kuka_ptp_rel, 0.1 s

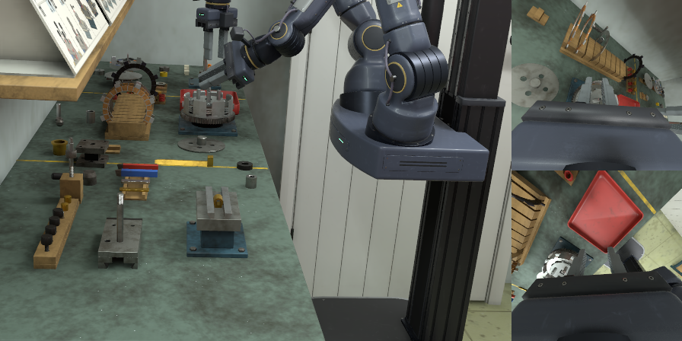R joints 5 29 24 90 -32 72 77, 487 -169 157, 0 0 -100, -74 -68 0, 40. L joints -65 45 -58 125 -31 -31 78, 522 54 134, 79 -30 -54, 6 -84 55, 18. Torso joints 503. Base. Camera 607 1759 507, -12 -94 -33, -99 11 7

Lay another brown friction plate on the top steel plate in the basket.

R: PTP_REL {A1 0.10, A2 -0.07, A3 -0.02, A4 -0.04, A5 0.03, A6 0.04, A7 -0.16}
L: PTP_REL {A1 1.52, A2 -0.52, A3 1.74, A4 -3.80, A5 -5.38, A6 6.48, A7 0.50}
